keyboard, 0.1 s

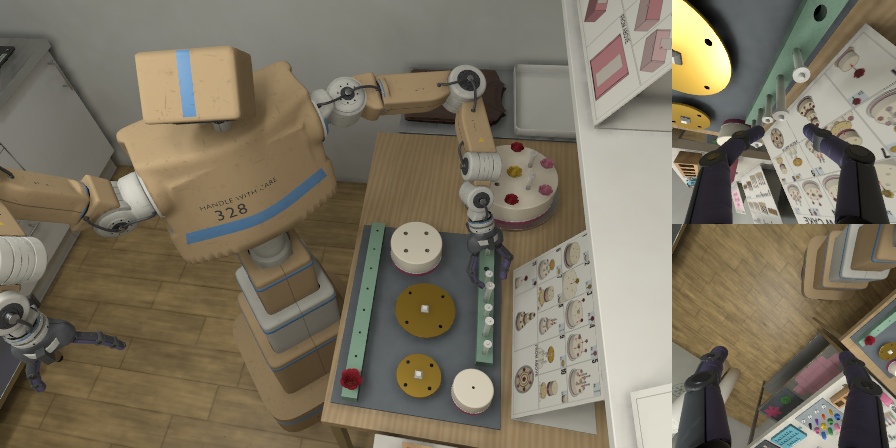R -556 836 327, 0 100 0, 88 0 48, 126, tips 0 -74 146, 0 74 147. L 271 1171 642, 18 85 -49, 94 0 35, 44, tips 0 30 146, 0 -30 147. Base. Camera 1322, -9 81 58, 99 11 0

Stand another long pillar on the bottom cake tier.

R> w1 L> f1 x1
